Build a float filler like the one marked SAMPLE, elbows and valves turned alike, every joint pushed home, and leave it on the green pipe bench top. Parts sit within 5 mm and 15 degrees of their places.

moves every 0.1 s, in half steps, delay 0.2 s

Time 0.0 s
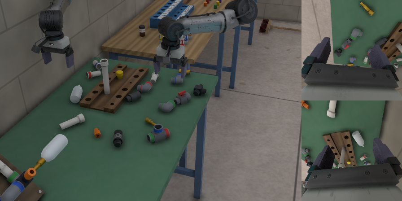C533 R399669585500600500407500536094e405611666 L509673567500600500407500536094e580627607

hold
B498500504
B493500515
B485500531
B478500547
B472501559
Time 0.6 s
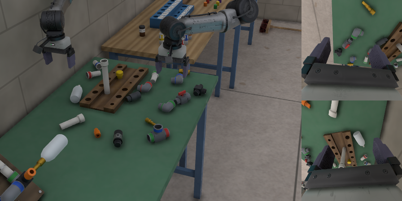C533 R401669583500600500406500534094e406611665 L512673568500600500406500534094e581627609

B467503569
B465505574
B464506576
B466508573
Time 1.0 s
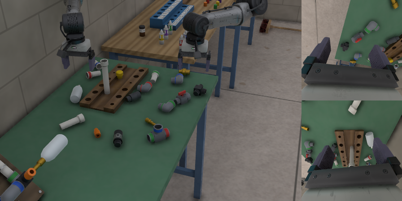C533 R425669575500600500401500517094e413611656 L536673578500600500401500517094e596627629

B469509567
B474509558
B480508546
B488506531
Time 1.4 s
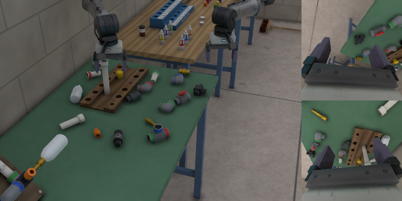C533 R456669569500600500400500497094e428611647 L564673596500600500400500497094e612627658

B494503515
hold
hold
hold
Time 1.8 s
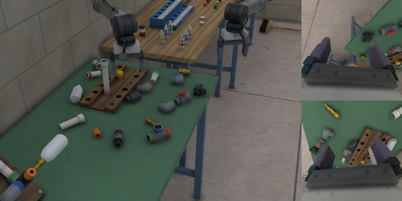C533 R468669569500600500401500489094e436611643 L575673603500600500401500489094e618627672

hold
hold
hold
Le519490487
Le541476471
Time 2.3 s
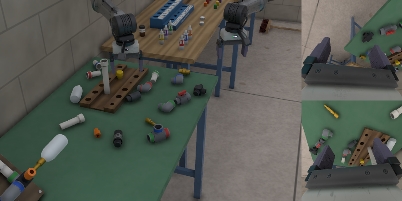C533 R467669569500600500401500489094e436611643 L574673603500600500401500489094e618627672

Le551464459
Le549460459
Le545458456
L500500500e542456454
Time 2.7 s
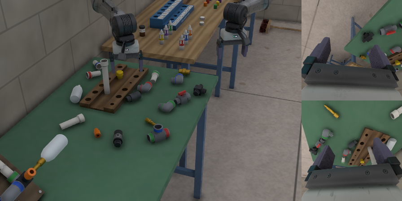C533 R468669569500600500401500489094e436611643 L574673603500600500401500489094e625623667

Le535456454
Le531452455
Le527450454
Le523450453
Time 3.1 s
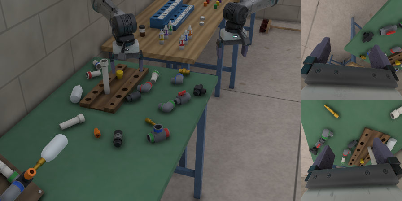C533 R468669569500600500401500489094e436611643 L574673603500600500401500489094e633615658

Le516460463
hold
hold
hold
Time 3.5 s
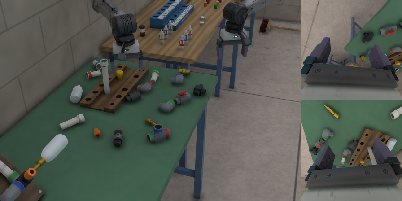C533 R468669569500600500401500489094e436611643 L574673603500600500401500489094e638605649

hold
hold
Re490490493
Re478474485
Re471462478 L500500500
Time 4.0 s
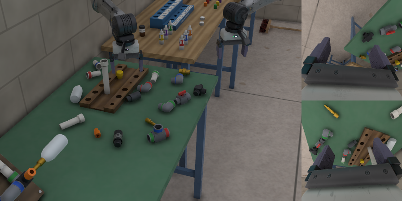C533 R468669569500600500401500489094e436611643 L574673603500600500401500489094e638604649

Re472458476
Re474460475
Re476460476
Re481458475
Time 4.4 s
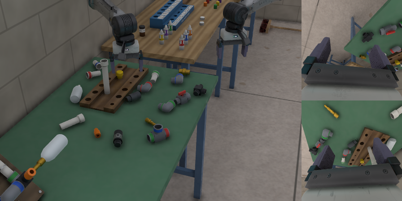C533 R468669569500600500401500489094e431604639 L574673603500600500401500489094e638604649

Re483458474
Re487458475
Re489460474
Re491458474
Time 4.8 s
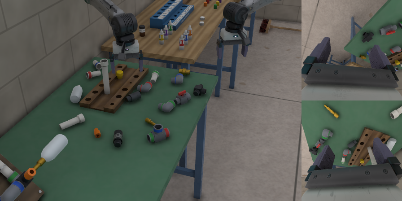C533 R468669569500600500401500489094e427596634 L574673603500600500401500489094e638604649

Re495466477
hold
hold
hold
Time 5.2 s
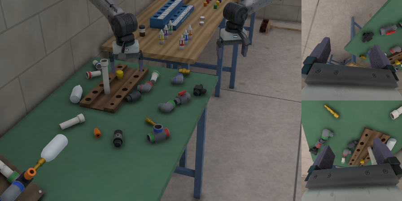C533 R468669569500600500401500489094e425588629 L574673603500600500401500489094e638605649

R490482484497506501500
R478458464493516502500
R463428438488526505500
R451408422485534508500
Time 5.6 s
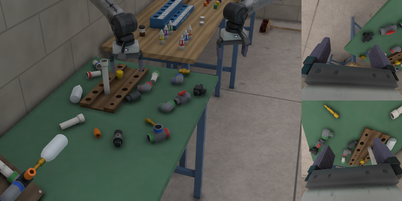C533 R467668568500600500400500490094e425587629 L574673603500600500401500489094e638605649

R444396411482538509500
R443392409483540507500e500450473
R443392409483540507500
R443392409483540507500
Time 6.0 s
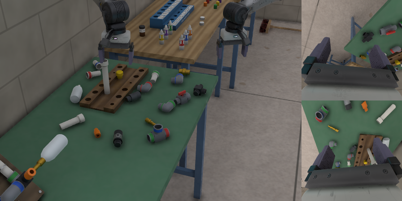C533 R458651553494599490401495513094e423580626 L574673603500600500401500489094e638605649

R443396413482540509500
R447400416482538509500
R458418432487530507500
R471442453491520503500
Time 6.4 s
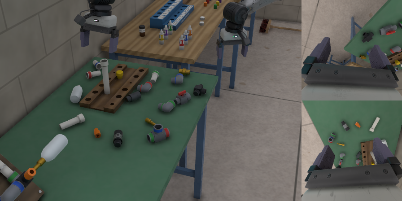C533 R446629534485597481409494541094e426570619 L574673603500600500401500489094e638605649

R484472476495510503500
R494492492
R501500498
R500500500
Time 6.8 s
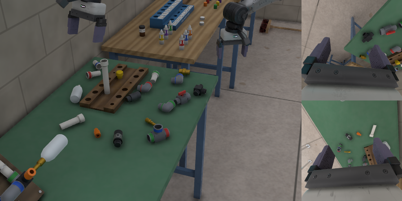C533 R439616524479595478417495556094e431565614 L574673603500600500401500489094e638605649

R501502503500500500465
R507514517
R516532536503498499500
R526556563505496497500e460522534
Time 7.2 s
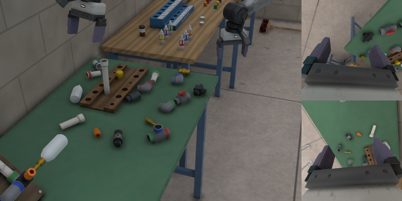C533 R440616524478595478417494556094e431565614 L574673603500600500401500489094e638605649

R536574585506494495500e450528545
R542584599506494495500e451532550
R544586602508494494500
R544586602508494494500
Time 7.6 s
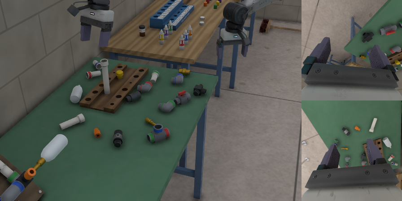C533 R445628538481596479415494553062e424569620 L574673603500600500401500489094e638605649

R544588602506494494500
R544588602506494494500
R544588602508494494500
R544586602508494494500
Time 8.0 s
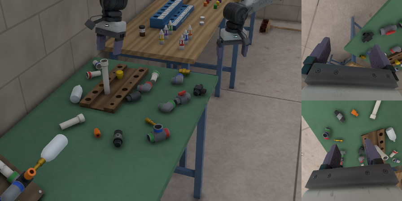C533 R454646559485597483413495549059e417576629 L574673603500600500401500489094e638605649

R544586602508494494500e495532530
R544586602508492494500e500534527
R544586600506492494500e504538526
R544586602506494494500e508544528
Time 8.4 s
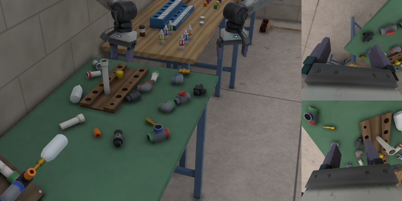C533 R463663580489599488411496545059e414584637 L574673603500600500401500489094e638604649

R544584602508494496500e512546527
R544584600508494496500e517548526
R544586600506494494500e521550527
R544586602506494494500e524552531
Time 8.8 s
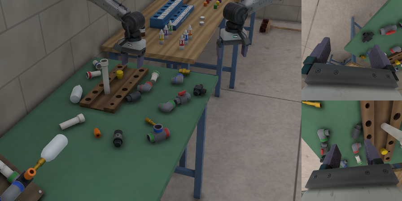C533 R472681601493599492409497541059e416592642 L574673603500600500401500489094e638604649

R541584603508494496500e528552532
R542582599508494496500e532552533
R542580595506494495500e534550532
R533562575504496495500
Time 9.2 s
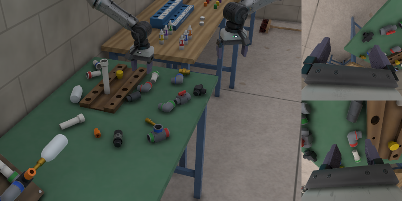C533 R481699622497600497407498537059e421603648 L574673603500600500401500489094e638605649

R522542551503496497500
R509520524503498499500
R504508508
hold
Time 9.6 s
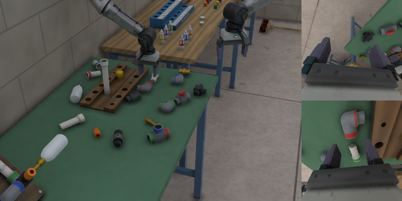C533 R487710636500600500406500534059e427611654 L574673603500600500401500489094e638604649

hold
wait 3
R499498497
hold
hold
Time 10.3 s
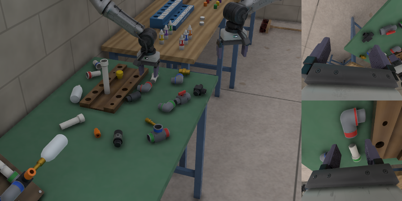C533 R487711636500600500406500534059e427612654 L574673603500600500401500489094e638605649

hold
R499518502
R499536502
R501550503
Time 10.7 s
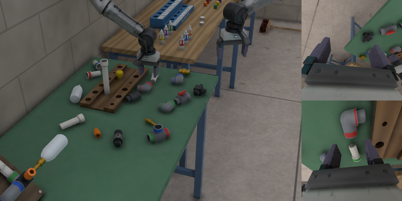C533 R487711636500600500406500534059e427612654 L574673603500600500401500489094e638605649

R502552501
R500546500
R500538500
R500528500
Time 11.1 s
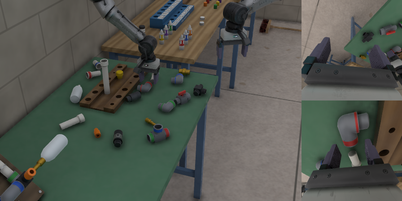C533 R487721636500600500406500534059e432616655 L574673603500600500401500489094e638605649

R500522500500498500460
R500514500500498500460
R500508500500500500460
hold
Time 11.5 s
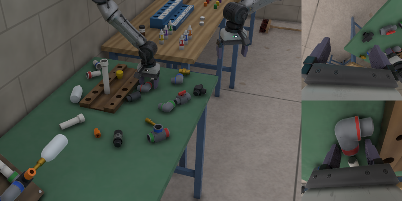C533 R487726636500600500406500533059e436619656 L574673603500600500401500489094e638604649

hold
R502500501500500500460
R500500500500500500460
R500500500500500500465
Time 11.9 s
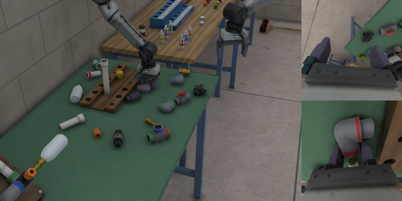C533 R487727636500600500406500533038e437619656 L574673603500600500401500489094e638605649

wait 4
R500490500 L490496505499504504460
R500478500e483488493 L478490510499508510460
R500460500e471480491 L459480518498516520460
R503446499497498497500e464474493 L444472524497524529500
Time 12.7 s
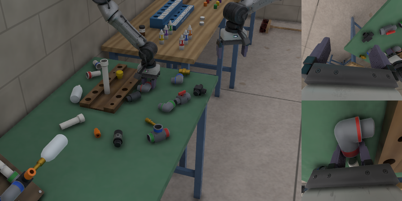C533 R487726636500600500406500533034e437619656 L573673603499600500401499490094e638605649

R515430498490494493500 L431466533497530535500
R532418498481488486500 L422462536496532539466
R556406496467478477500 L417460539498532541500
R573396496457472470500 L417458539497534543500
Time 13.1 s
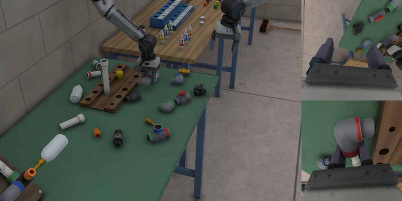C533 R488716636502600497405503531034e430614655 L563668608481598500402481505076e639605651

R585386497451468464500e464484527 L417458539497534543500
R587384496449468463500e471488526 L418458539496534541500
R585384495449466463500e479494527 L420460540496532539500
R582390499453468464500e485500527 L425466537497530537500
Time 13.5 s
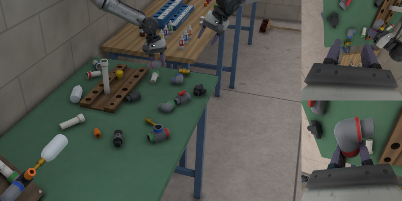C533 R501695635524593473404527510034e421610660 L546659616454589505416454528051e638607653

R565412499461476471500e492502520 L435478532497524530500
R546438500472482481500 L447492523497516522500
R523468499485490489500 L459506517500510513500
R508488500 L472516510
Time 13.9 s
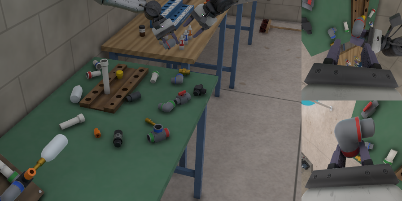C533 R517673635551573454414547479034e418609664 L530652624435575515438437546051e634610653

L481514507
L489512503
hold
hold
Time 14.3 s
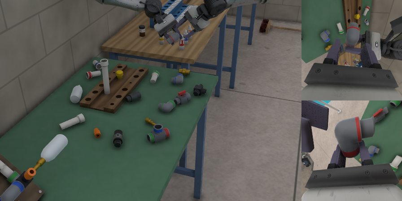C533 R520669635557567452418549472034e418610665 L524654626432571518443433548051e629613653

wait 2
L500500500
L495506503
L484514503
R500500500 L475522507499500502500
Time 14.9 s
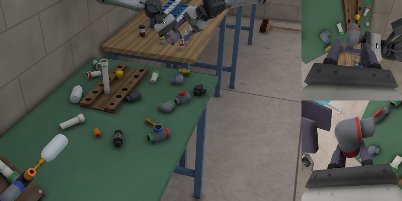C533 R520669635557567452418549472034e418610665 L523655626432571517443433548051e628613653

L468528507
L472530508e473510498
L475524507
L484516503498500499460
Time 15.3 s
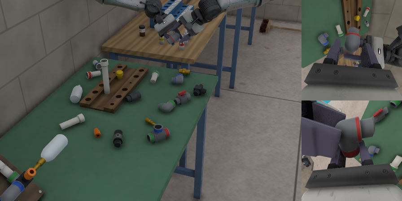C533 R520669635557567452418549472034e418610665 L518660628431570517444433548051e624616654

L491508501498500499460
L498504499500500500460
hold
L500500500500500500460
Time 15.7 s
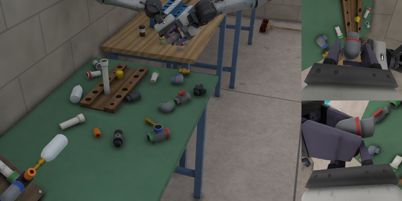C533 R520669635557567452418549472034e418610665 L515663628431571517444433549047e620617653

L499500502500500500465
hold
hold
hold
hold
R501500498500500500519
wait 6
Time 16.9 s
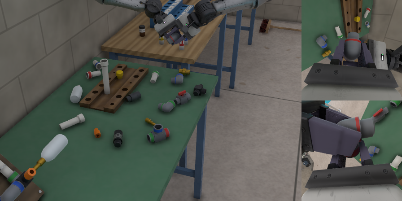C533 R520669635557567452418549472034e418610665 L515663628431570517444433549034e620617653

hold
hold
hold
R497496503
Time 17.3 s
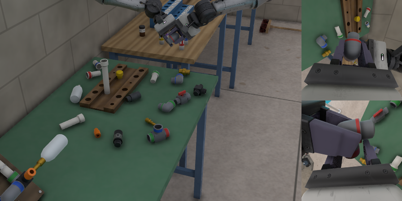C533 R520669634557567452418549472053e418610665 L515663628431570517444433548034e620617653

R491490510
R480478517
R471466525
R463460530
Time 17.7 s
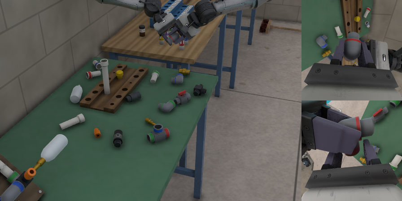C533 R519668636557567452418550472053e417609666 L515663628431570517444433548034e620617653

R460460534499500502500
R450476533496494513497
R434500530488486532500e465458504
R413530529482476551500e470458497
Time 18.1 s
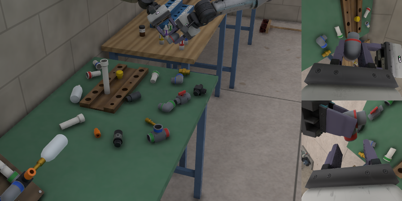C533 R511660642556567452417548472053e409603670 L515663628431570517444433548034e620617653

R399552527479468567500
R391564527480462576500
R498500499500500500500
hold
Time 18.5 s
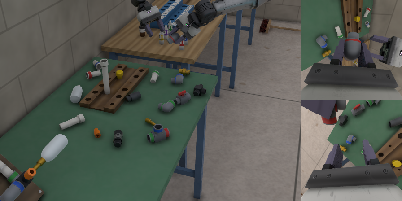C533 R498664647543576451412522457050e404595670 L515663628431570517444433548034e620617653

hold
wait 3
B500500508
B500500523
R503500499500500500500 B500500542
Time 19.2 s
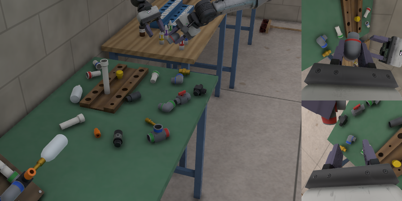C533 R498664647543576451412522457050e403595670 L515663628431570517444433549034e620617653

B500500557
B500500566
B500501569
B500501566
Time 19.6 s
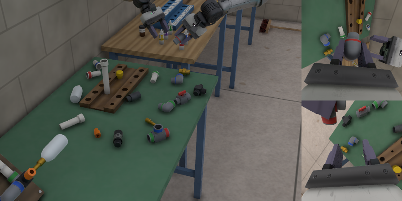C533 R504664643548576456417522448050e408595657 L523663627430570510439433542034e626617662

B499500559
B499500545
B500500527
hold
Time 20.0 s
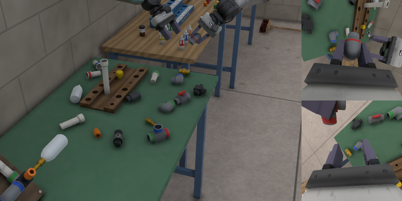C533 R518664639555576465428522434050e420596634 L539663626429570497432433530034e633617680

hold
hold
hold
hold
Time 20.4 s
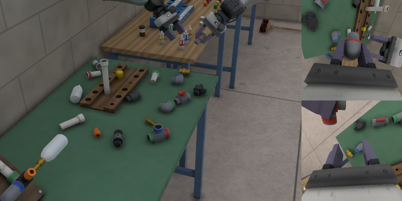C533 R521664638557576468431522430050e424595629 L543663626429570493431433527034e634617685

hold
R479510506498494508500
R456522513493488517500
R419538523489478528500
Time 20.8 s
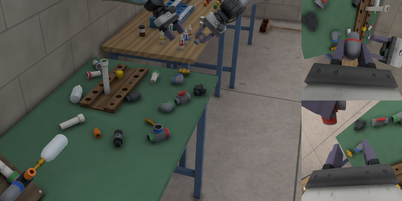C533 R520664638557576468432522430050e424595629 L543663626429570493431433527034e634617685

R394550530488470538500
R378556535488464544500
R373558536488460544500
R373558536491458543500e483474501
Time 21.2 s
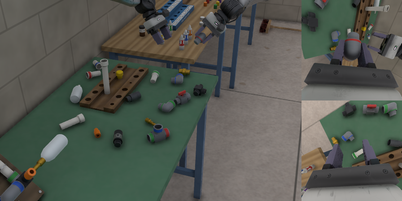C533 R503672643544585471442502418050e419591630 L543663626429570493431433527034e634617685

R373558536493456544500
R375556536494456544500
R373556538499456544500
R373556538501454542500
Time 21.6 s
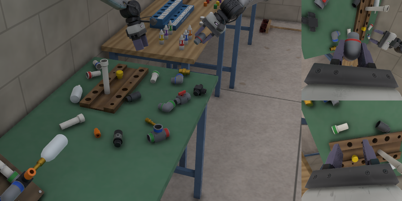C533 R477684650525594475472482406050e415585631 L543663626429570493431433527034e634617685

R373556536504452541500
R375556536506452542500e508516502
R375556538508452540500e514524502
R378554535511452539500e516528503
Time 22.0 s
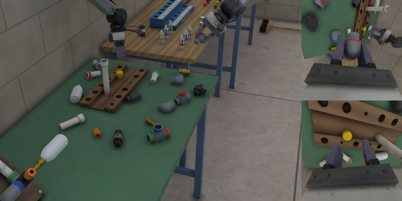C533 R451696658503598481510480403050e414585633 L543663626429570493431433527034e634617685

R382550534512454535500e518532508
R408540526510464528500
R438526518509476519500
R470514509505488510500
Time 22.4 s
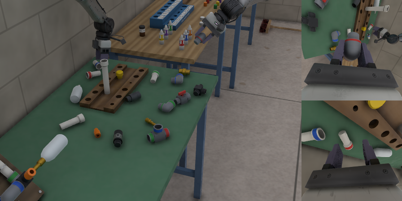C533 R426707665483597485546494411050e417590634 L543663626429570493431433527034e634617685

hold
R502500501499500502500
hold
hold
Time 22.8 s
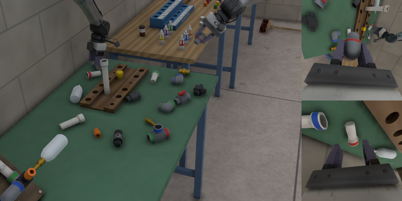C533 R420709667478597486553500415050e418593635 L543663626429570493431433527034e634617685

hold
hold
R500502500
R499502502
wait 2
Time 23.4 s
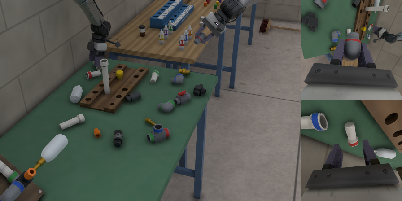C533 R420709667478596486553500415050e419593635 L543663626429570493431433527034e634617685

hold
R501516498
R499534497
R497548497
